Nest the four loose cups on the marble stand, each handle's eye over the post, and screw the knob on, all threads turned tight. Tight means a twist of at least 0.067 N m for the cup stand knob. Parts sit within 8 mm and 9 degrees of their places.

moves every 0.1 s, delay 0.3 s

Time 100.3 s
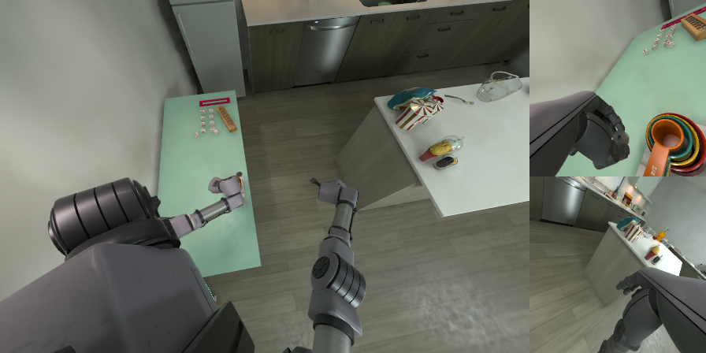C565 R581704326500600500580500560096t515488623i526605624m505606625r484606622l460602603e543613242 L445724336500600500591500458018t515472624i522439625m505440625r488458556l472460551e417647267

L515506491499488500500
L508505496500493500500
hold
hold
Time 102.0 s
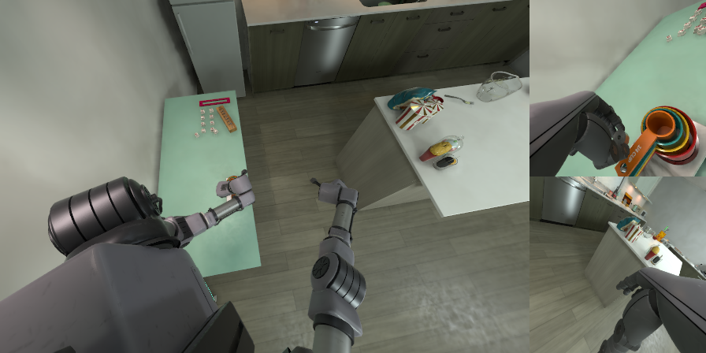C565 R581704326500600500580500560096t515488623i526605624m505606625r484606622l460602603e543613242 L451728333500600500599500483018t515472624i522439625m505440625r488458556l472460551e429650269

L503500501
L503500500
L503500500
L503500500
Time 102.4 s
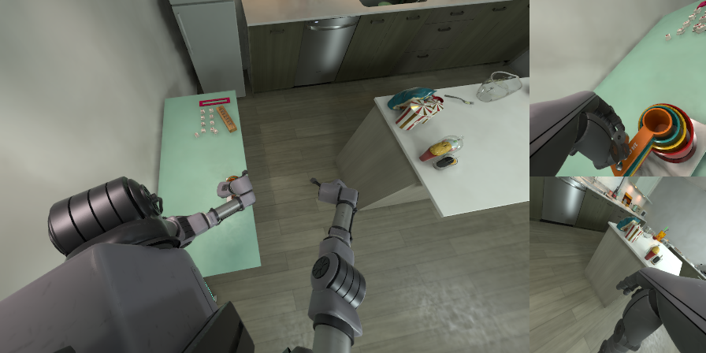C565 R581704326500600500580500560096t515488623i526605624m505606625r484606622l460602603e543613242 L452729334500600500599500483018t515472624i522439625m505440625r488458556l472460551e430650270

L502500500
L501500500
hold
hold
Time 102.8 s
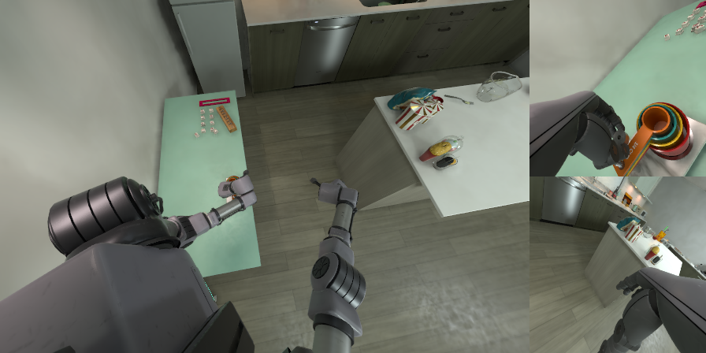C565 R581704326500600500580500560096t515488623i526605624m505606625r484606622l460602603e543613242 L453729333500600500599500483018t515472624i522439625m505440625r488458556l472460551e431651270

hold
L500494500
L500489499
L503486496
L506486492
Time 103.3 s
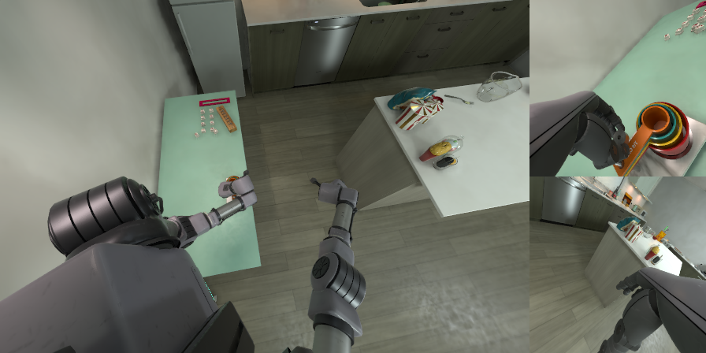C565 R581704326500600500580500560096t515488623i526605624m505606625r484606622l460602603e543613242 L453729334500600500599500483018t515472624i522439625m505440625r488458556l472460551e432651270

L510489489
L510494489
L510499490
L506503494
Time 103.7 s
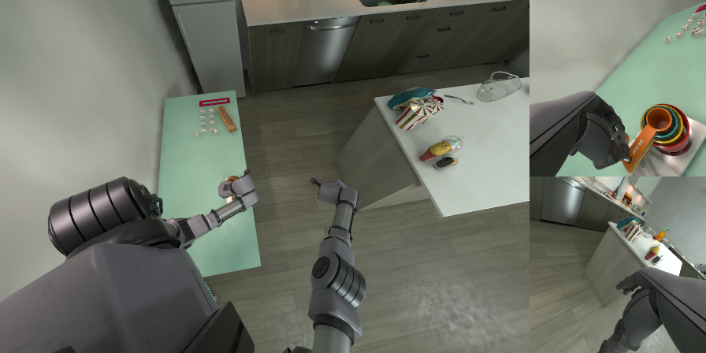C565 R581704326500600500580500560096t515488623i526605624m505606625r484606622l460602603e543613242 L455723331500600500599500483018t515472624i522439625m505440625r488458556l472460551e430650268

L503505497
L501505499
hold
hold
